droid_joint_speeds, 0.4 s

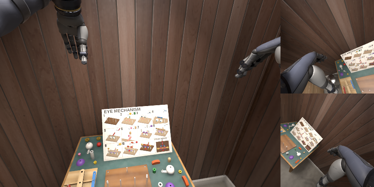R joints 34 111 11 91 111 -98 5, 340 -507 1408, 0 0 -100, 100 0 0, 96, tips 15 -12 123, 21 106 124, 4 106 125, -13 107 122, -28 104 102. L joints 128 -8 -77 29 79 -97 37, 613 -25 1460, 0 0 -100, -100 0 0, 96, tips 15 12 123, 21 -106 124, 4 -106 125, -13 -107 122, -28 -104 102. Torso joints 768. Base. Head -22 23. Camera 138 -34 1516, 85 -35 -39, -38 -92 0

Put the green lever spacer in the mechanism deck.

[-0.01, 0.01, 0.01, 0.00, 0.01, 0.01, 0.01, 0.00, 0.000, 0.000, 0.000, 0.000, 0.000, 0.000, 0.000, 0.000, 0.000, 0.000, 0.000, 0.000, 0.000, 0.000, 0.000, 0.00, 0.02, 0.00, 0.03, 0.00, 0.00, 0.01, 0.00, 0.000, 0.000, 0.000, 0.000, 0.000, 0.000, 0.000, 0.000, 0.000, 0.000, 0.000, 0.000, 0.000, 0.000, 0.000, 0.000, 0.230, -0.019, -0.435, 0.00, 0.00]
